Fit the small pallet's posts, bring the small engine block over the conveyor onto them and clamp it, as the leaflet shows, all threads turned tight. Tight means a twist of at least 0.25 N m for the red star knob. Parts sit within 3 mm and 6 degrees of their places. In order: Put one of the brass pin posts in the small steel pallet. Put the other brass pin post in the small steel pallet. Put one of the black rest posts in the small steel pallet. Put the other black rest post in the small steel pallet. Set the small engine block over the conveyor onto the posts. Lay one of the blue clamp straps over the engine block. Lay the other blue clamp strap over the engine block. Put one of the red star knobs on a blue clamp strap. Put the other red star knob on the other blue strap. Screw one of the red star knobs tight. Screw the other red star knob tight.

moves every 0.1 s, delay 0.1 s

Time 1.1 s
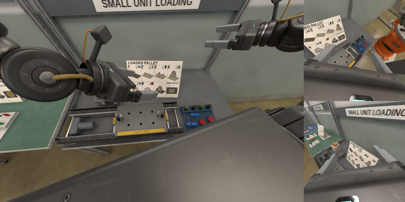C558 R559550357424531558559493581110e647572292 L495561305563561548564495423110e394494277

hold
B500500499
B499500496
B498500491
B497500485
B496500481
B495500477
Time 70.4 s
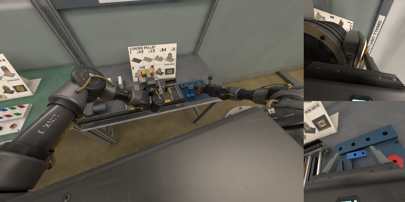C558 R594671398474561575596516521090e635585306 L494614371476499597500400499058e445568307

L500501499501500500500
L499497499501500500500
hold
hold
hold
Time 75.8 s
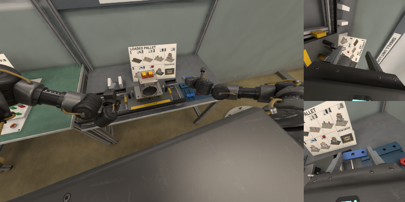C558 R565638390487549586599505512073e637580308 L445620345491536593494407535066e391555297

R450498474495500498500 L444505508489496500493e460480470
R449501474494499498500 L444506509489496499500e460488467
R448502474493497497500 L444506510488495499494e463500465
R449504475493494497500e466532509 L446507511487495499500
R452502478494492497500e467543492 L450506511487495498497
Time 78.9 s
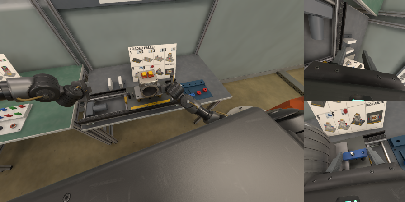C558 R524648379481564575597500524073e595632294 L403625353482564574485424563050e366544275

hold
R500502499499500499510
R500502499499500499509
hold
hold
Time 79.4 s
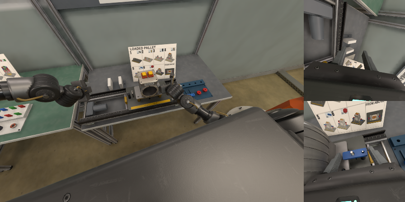C558 R524648378482564574597500524082e595632294 L403625353482564574485424563050e366544275

R501498500
R502491495501501500500
R502484490501503500495
R505480490501505500500
R509480493501506500500
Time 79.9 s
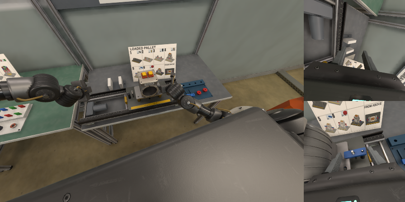C558 R524644376483563576598500522077e599628298 L403625353482564574485423563050e366544276

R513481496501507500500 L500500500
R515485497500506500479
R513491498500503501500
R508499498500500501500
R503499501501497502500e498528472
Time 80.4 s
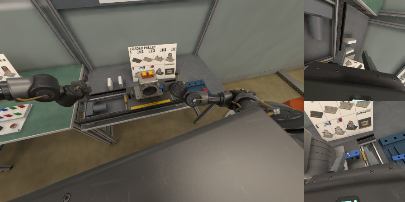C558 R530637374489562577599501513056e610606318 L403625353482564574485424563050e366544275

R505499503e492544454
R506499504502498501500e482555440
R507497506503498501500e470554436
R514501505e460550433
R518501505e460538444
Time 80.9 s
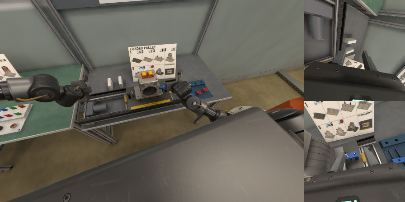C558 R533637376484560578598502518056e603628295 L403625353482564574485424563050e366544275

R518503504501499501500e465526460
R513502502e486510482
Re515494502
Re535482518
R500500500e539477524
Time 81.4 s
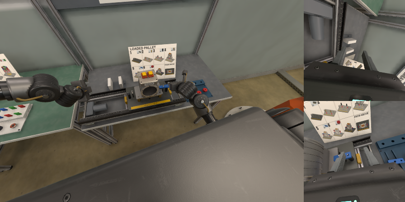C558 R539638377483559579598503519056e592638279 L403625353482564574485424563050e366544275

Re536475525
Re533473526
Re530471526
Re526470526
Re523469526
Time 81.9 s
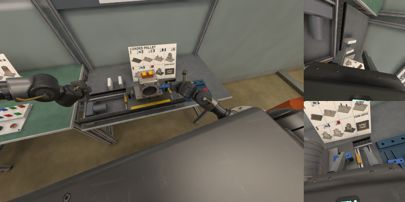C558 R539637377483559579598503518056e610625291 L403625353482564574485424563050e366544275

Re519470525
R500501500499499500490e516472523
R503502501498497500500e511480515
R508503501496495501500
R512505501494494501500
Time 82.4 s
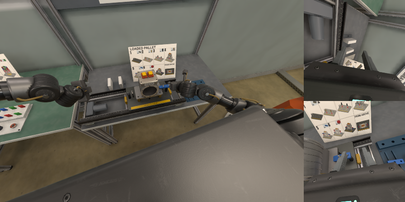C558 R540638377481560578598503521046e620611303 L403625353482564574485424563050e366544275

R513504501493494501500
R514504501491495502495
R518504500486498503500
R521504500482502503500
R522503500480505503500
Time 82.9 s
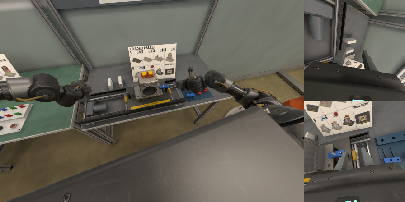C558 R547640378474571565596511526041e625600308 L403625353482564574485423563050e366544275

R520503499481509504500
R518503499482512504500e497480518
R516503499484514503500e498477519
R514503500485515503500e499475518
R513505500486515503500e499478515
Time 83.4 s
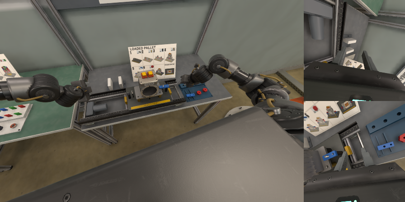C558 R556641377479586546597522503041e625589317 L403625353482564574485423563050e366544275

R512505501488516503500e498482512
R513506501489517502500e498483511
R512507501490518502500e497483511
R512508501490518502500e497485510
R511509501490518502500e496487509
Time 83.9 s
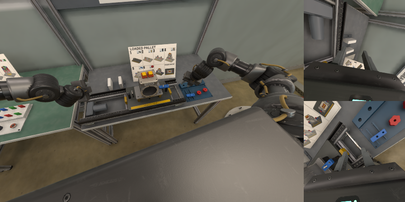C558 R563645378486593533592525470041e624579324 L403625353482564574485423563050e366544275

R512510501490518502500e495488509
R512511501491518501500e495488509
R512512501492519500500e495488509
R512512501492519499500e492491510
R513513501492519499500e492494509
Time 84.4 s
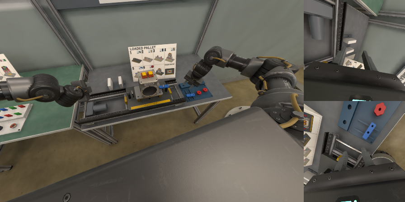C558 R569650378492598521576519438041e622572328 L403625353482564574485424563050e366544275

R514515500492519499500e492495508
R515515500493519498500e491497508
R515516500494519498500e491501507
R515518500494519498500
R516520500494520498500
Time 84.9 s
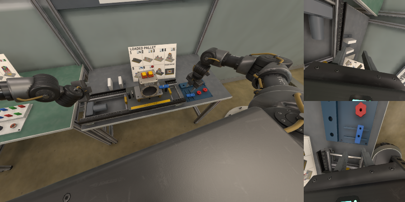C558 R576658379500600509552508415041e618571332 L403625353482564574485424563050e366544275

R515522501495520499500
R515524501496519500500
R514522501497516501500
R511517501498513502500
R508511501499508501500
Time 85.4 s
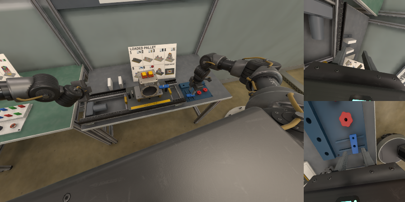C558 R584669379502600501522500403041e614576333 L403625353482564574485424563050e366544275

R504507501500505501500
R501503500
R501501500500501500500
hold
hold
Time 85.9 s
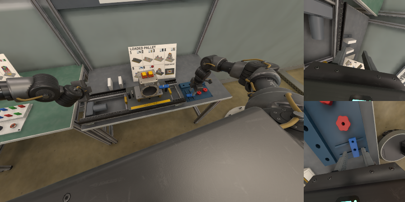C558 R585672380500600500516500401041e614578333 L403625353482564574485424563050e366544275

R500500500
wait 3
R499509500
R499518499
R499523499
R499520500500499500500
R500512500
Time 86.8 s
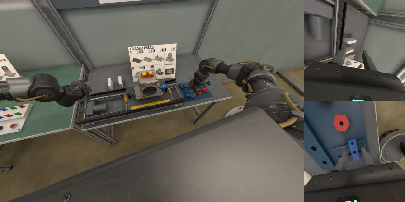C558 R585678379501600500516500401041e612581333 L403625353482564574485424563050e366544275

R500505499
hold
R500499500500500500460
hold
hold
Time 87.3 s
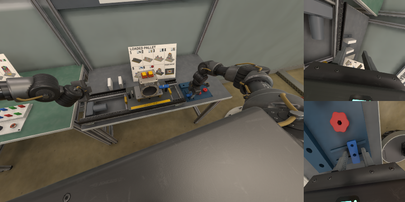C558 R585681379500600500517500401041e611582333 L403625353482564574485423563050e366544275

hold
hold
hold
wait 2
R499491500
R498481499500498501500
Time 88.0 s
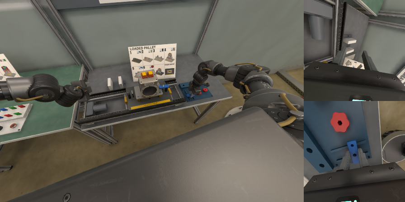C558 R585681379501600500517500401024e611582333 L403625353482564574485424563050e366544275

R495471496500492501500
R492468492501486501500
R490467491502482501500
R490469491502481501500
R488472493503481502500
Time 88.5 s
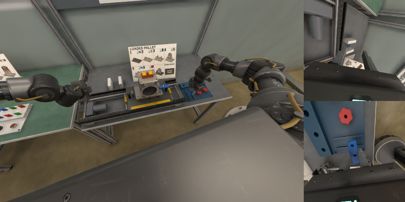C558 R582666377499600502536502407024e617576332 L403625353482564574485423563050e366544275

R485475493503480503500
R480482490502480504500
R475489487502480504500
R474492486502481503500
R475492486502481502500
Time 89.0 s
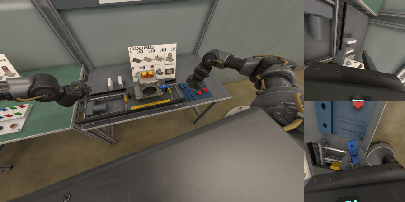C558 R572657372492600505566509425024e620571330 L403625353482564574485424563050e366544275

R476491487502480502500e497495504
R476490487502480502500e496494505
R475490487501480501500e493491508
R475491487501480501500e491492509
R474492487501480500500e489494510
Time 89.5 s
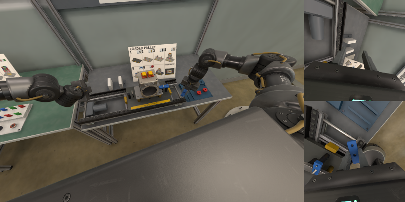C558 R560653365488599505587513452024e619569332 L403625353482564574485423563050e366544275

R475492487502480500500e488494510
R475491487502480500500e485492512
R475491487502480500500e485491512
R474491487501480500500e481490514
R474491487501480499500e480490514
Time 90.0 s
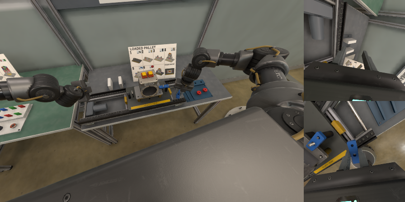C558 R547649358487599504598514486024e612565337 L403625353482564574485424563050e366544275

R474491488502480499500e478490514
R474492487502480500500e479487513
R473493487502480500500e478488513
R473492488502480500500
R472492488502480500500
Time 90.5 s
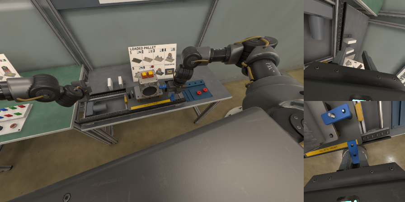C558 R533645352487599502597513521024e602560344 L403625353482564574485424563050e366544275

R472492487502480500500e472488512
R472492487503480500500e470484512
R473491488503480500500e471488510
R472491488503480500500
R471491488503480500500
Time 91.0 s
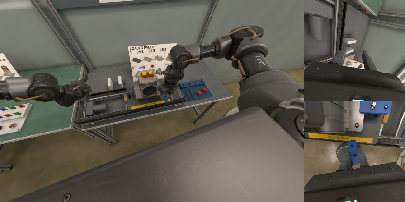C558 R520640346486599502583510554024e588554350 L403624353482564574485424563050e366544275

R470494487503481500500
R469496487503481500500
R467499487502480499500e460496505
R467501487501480498500e456487505
R468502487501480498500e457488503
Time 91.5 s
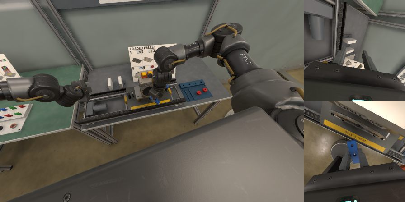C558 R504640339487599502560507580024e571554353 L403625353482564574485424563050e366545275

R469501487501480498500e460494501
R470498487501480498500e461495498
R470499487501480498500
R470499488501481498500
R469499490501481498500
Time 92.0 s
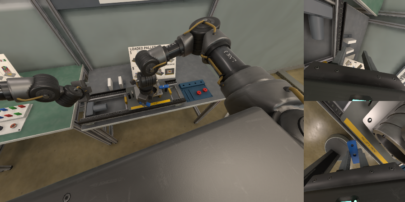C558 R488640333491600499528503596024e549549353 L403625353482564574485424563050e366544275

R467499496501480498500
R467500504501480497500
R467501518501480496500
R471502531501482496500
R479502542501485497500
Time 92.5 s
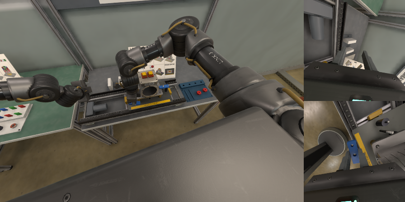C558 R472640336497600499494501600024e530548349 L403625353482564574485424563050e366544275

R487502545501488498500
R493501538501491499500
R496501527501494500500
R498500515501497501500
R499500508
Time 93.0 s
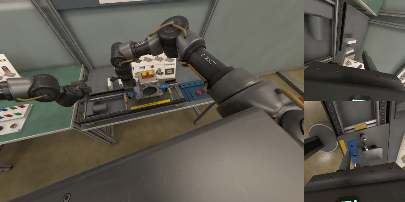C558 R466641353500600499477501597024e521547345 L403625353482564574485424563050e366544275

R500500504501499500500
hold
hold
hold
R499499508
R497499516
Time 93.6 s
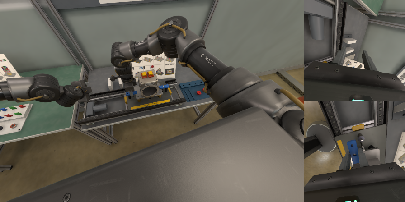C558 R466641355500600500476500597024e521547345 L403625353482564574485424563050e366544275

R496502519
R496506515
R498508509
R499509503
R501510500
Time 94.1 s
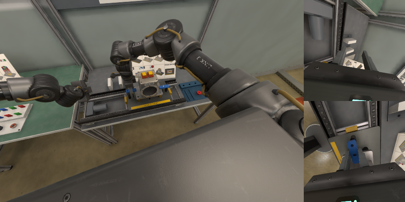C558 R464643362500600500476500597024e517549343 L403625353482564574485424563050e366544275

R501512499
R500513500
R500513500
R500508500
hold
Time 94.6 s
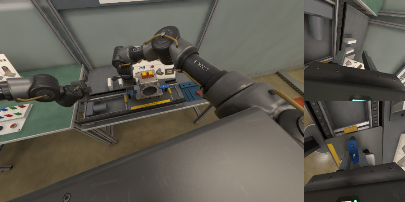C558 R464650362500600500476500597024e516553343 L403625353482564574485424563050e366544275

hold
hold
R501502500499500500510
R501502500499500500508
hold
hold
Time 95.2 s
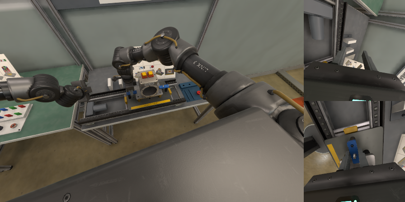C558 R464650363500600500476500597025e516554343 L403625353482564574485423563050e366544276

R500499500
R500490499
R501481498501500500500
R502474490
R503473479500499501500
